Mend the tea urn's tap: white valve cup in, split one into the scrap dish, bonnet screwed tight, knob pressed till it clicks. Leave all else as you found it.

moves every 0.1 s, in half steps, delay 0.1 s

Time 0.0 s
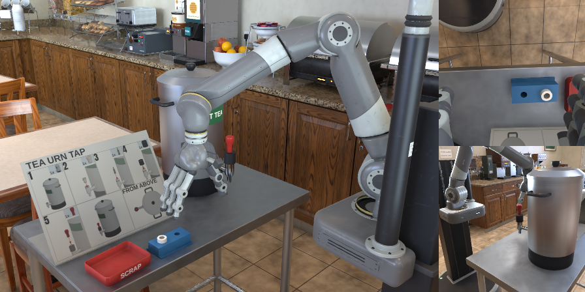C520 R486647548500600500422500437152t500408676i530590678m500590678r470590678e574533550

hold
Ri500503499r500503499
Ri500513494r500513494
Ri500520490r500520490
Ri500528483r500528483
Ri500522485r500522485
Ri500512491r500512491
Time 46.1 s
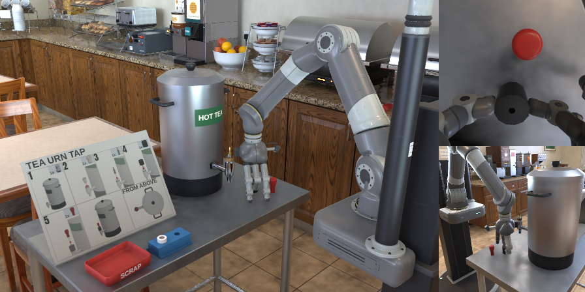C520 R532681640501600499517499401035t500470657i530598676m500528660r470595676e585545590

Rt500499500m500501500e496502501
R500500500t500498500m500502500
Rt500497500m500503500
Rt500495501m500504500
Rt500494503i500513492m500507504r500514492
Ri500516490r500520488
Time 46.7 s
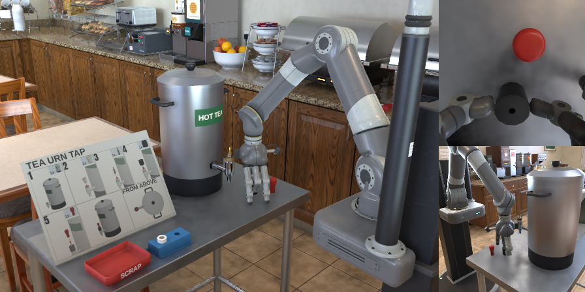C520 R532682640501600500516499401046t500464658i530600674m500534661r470597675e584546591

Ri500516490r500520487
R500496500i500515489m500501501r500515490
R500478500i500512491r500510492
R500454500t500505497i500509492m500496496r500508493
R500432498498504500500t500512497m500488496
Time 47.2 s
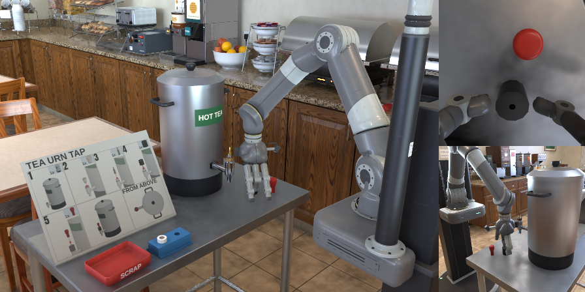C520 R532677640501600500517500401051t500463660i530624658m500536663r470621660e586543588

R500418498498508500500i500501499m500488497
R501408494498518500500m500490499r500502499
R500404486498526500500t500505500
R496408478498532498500t500502500m500498500
R492418475496534499500t500502500i500501499m500498499r500498502
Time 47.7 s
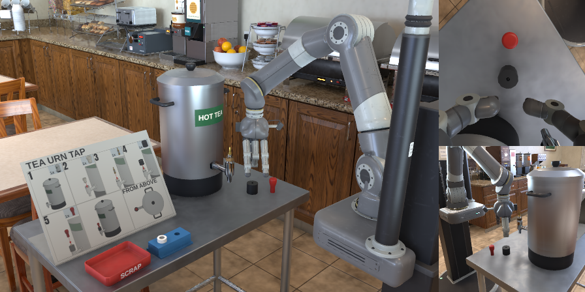C520 R531652637500600499497499400026t500474658i530623659m500523660r470625656e592535575

R488428474496536501500t500501500i500502498m500497500r500499501
R483434472496536501500t500499500m500498500
R479438469496536501500t500502499i500500499m500494498r500497502
R473442470498536500500t500501500i500503497m500499500r500500499
R465448471498534500500t500504499i500501499m500495498r500497502
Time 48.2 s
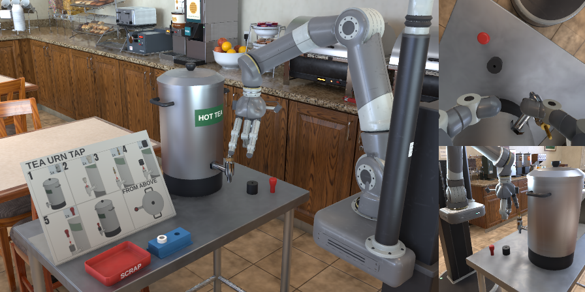C520 R526634628498600497463496407020t500475657i530620661m500519659r470622659e594531565

R454454469496534501500t500501500i500505495m500500501r500502498
R444474469496534501500t500502500i500503497m500502501r500502499
R439494472498530500500i500505496
R450516480498524500500i500503497
R467526487498516502500
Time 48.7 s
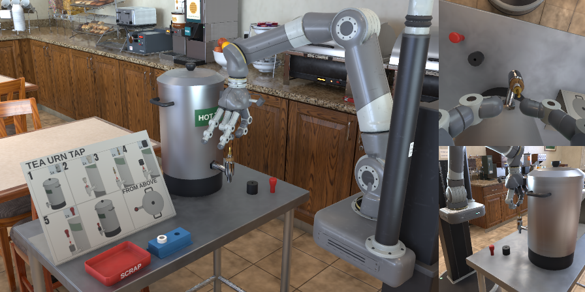C520 R512629621497600495438494422020t500477658i530620661m500520660r470625657e589532565

R485518494i500505496
R498506498500502502500i500505496
hold
Ri500504496
R500502500i500502498
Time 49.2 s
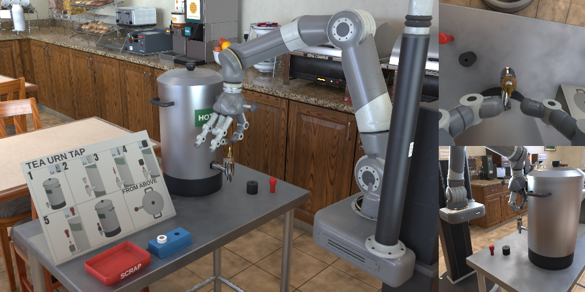C520 R510631620495600495435493425020t500477658i530623658m500520660r470625657e588532566

R500518502500498500500
R502534502500498498500t500504500m500496500
R502538502t500505500m500495500
R500528500
R500514498t500504500m500495500
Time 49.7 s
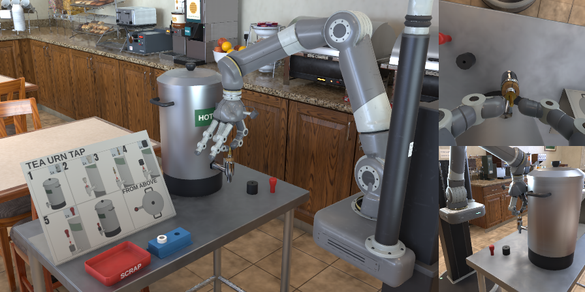C520 R510638620496600495435494424012t500481658i530625657m500516660r470625657e586533568

Rt500503500m500495500
Rt500503500m500495500
Rt500504500m500495500
Rt500504500m500495500
Rt500500499m500499499
Rt500501498i500497503m500496497r500498501
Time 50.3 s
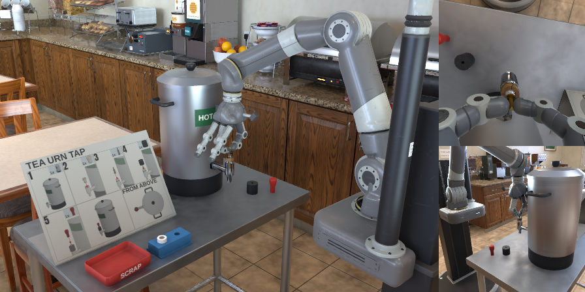C520 R510639620496600495435494424002t500485658i530625657m500511661r470625657e586533568

Rt500502497i500493506m500494495r500494505
Rt500504498m500493496r500493506
R500496500t500504498i500492506m500493497r500492506
R500480502i500492506r500492506
R500462500i500492506r500492506
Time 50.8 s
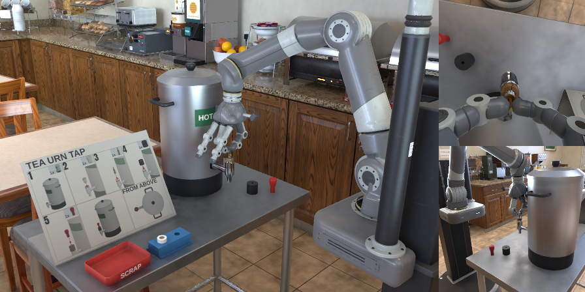C520 R510638620496600495435494424001t500485657i530616664m500510659r470616664e587533568

R499452494500496500500t500504498i500492505r500492505
R495450485500492500500i500492505r500492505
R479460461500486500500i500492505r500492505
R459472438500480500500i500492505r500492505
R445492422500476500500
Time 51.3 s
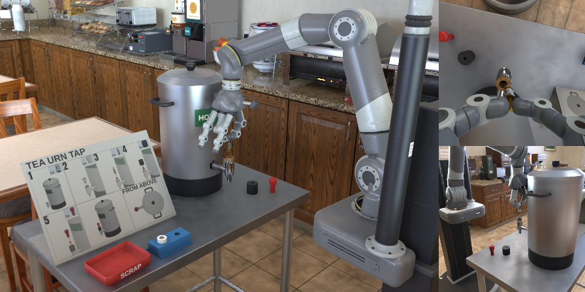C520 R507626614496600495442494419001t500485657i530604672m500510659r470604672e588531563

R440512419500474500500
R442526418500474498500
R444532420500474500500
R446538420500474500500
R450542419498474500500
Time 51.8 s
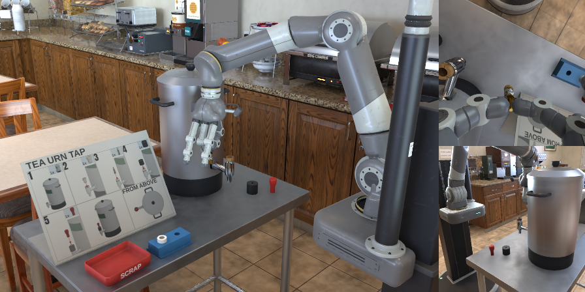C520 R491632592498600495464494407001t500485657i530600675m500510659r470599675e580534563

R451546423498474502500
R453548423500474502500
R457552422500474500500
R457554422500474500500
R459558426500474502500
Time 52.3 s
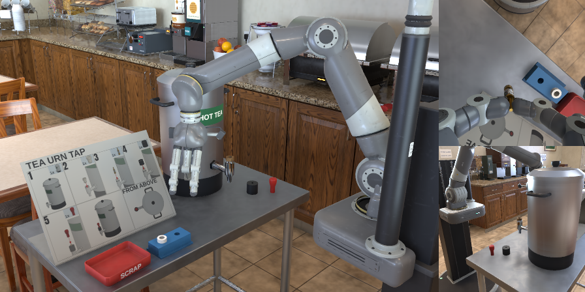C520 R478645570501600494488494401001t500485657i530600675m500509659r470599675e567540564

R462560429498476502500
R470556442498480502500
R479548459500484502500
R491538479500490502500
R497530494
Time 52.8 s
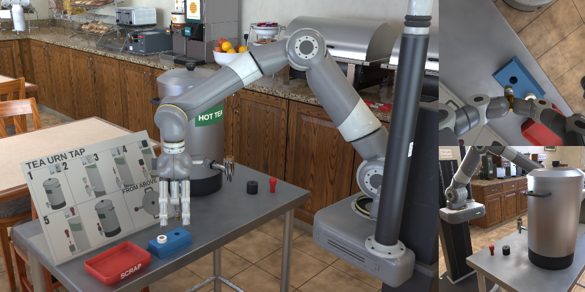C520 R470660554501600494507494400001t500485657i530600675m500510659r470599675e557546564

R500518502
hold
hold
hold
hold
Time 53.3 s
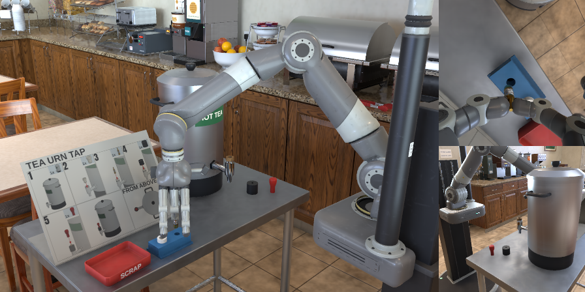C520 R470663554501600494508494400001t500485657i530600675m500509659r470599675e556547564

R502502500
R502506498498500500500
R502508498496500499500
R504510497
R504510497
R502510498498500500500
